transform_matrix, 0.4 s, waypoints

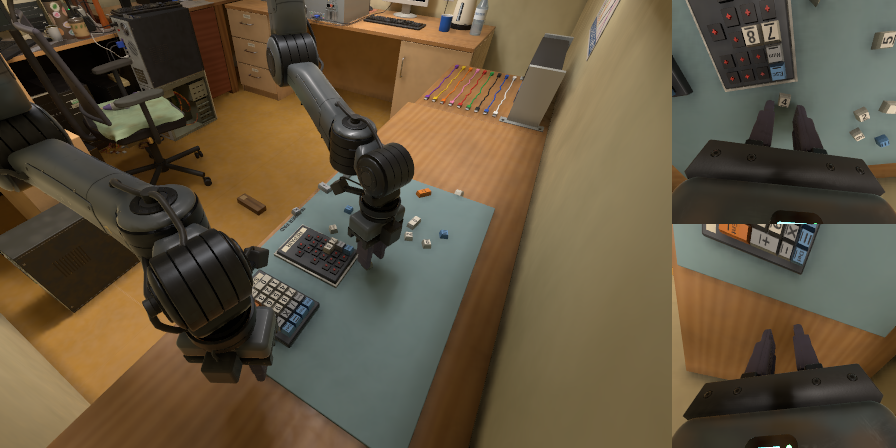R 348 -270 100, 0 0 -100, 87 49 0, 28. L 389 32 49, 0 0 -100, 33 95 0, 28. Base. Camera 526 -348 537, -35 61 -71, 85 52 2
right matrix: -0.494 0.869 -0.001 0.348 0.869 0.494 0.004 -0.270 0.004 0.001 -1.000 0.100; gripper: 0.028
left matrix: -0.945 0.326 -0.004 0.389 0.326 0.945 0.002 0.032 0.004 0.001 -1.000 0.049; gripper: 0.028
base: 0.000 0.000 0.000

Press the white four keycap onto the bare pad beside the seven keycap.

left matrix: -0.943 0.334 -0.003 0.388 0.334 0.943 0.003 0.032 0.004 0.002 -1.000 0.026
